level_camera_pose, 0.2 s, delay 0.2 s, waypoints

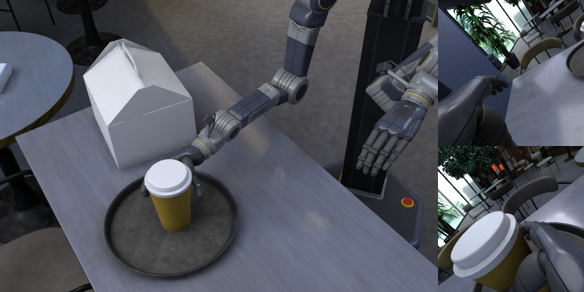R -171 937 826, -12 34 -93, -99 0 13, 96, tips 16 -23 117, 21 117 117, 4 117 119, -13 118 115, -28 114 95. L 295 786 767, -26 92 -28, 63 38 68, 96, tips 15 21 118, 21 -115 119, 4 -115 120, -13 -116 116, -28 -111 97. Camera 1044, -4 69 73, 100 6 0
R457734456488534407401500513096t500500500i500500500m500500500r500500500l500500500 L574697442474592472563538568096t500500500i500500500m500500500r500500500l500500500

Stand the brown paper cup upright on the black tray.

R459728470m500499500l500501500 Lr500501500l500499499
